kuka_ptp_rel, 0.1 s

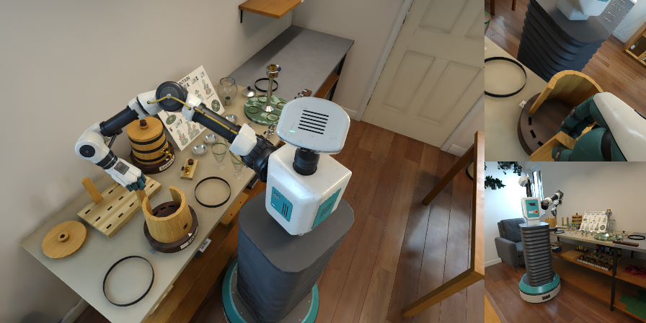R joints -35 126 69 -27 94 44, 380 -449 1033, -11 -13 -99, -46 88 -7, 9, tips 16 35 124, 21 59 125, 3 59 125, -10 40 66, -22 39 60. Torso joints 307. Base. Camera 491 276 1857, -44 -51 -74, -78 63 3

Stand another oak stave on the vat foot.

PTP_REL {A1 1.55, A2 -0.96, A3 2.10, A4 -0.48, A5 -1.19, A6 2.53}
GRIP(0.0)
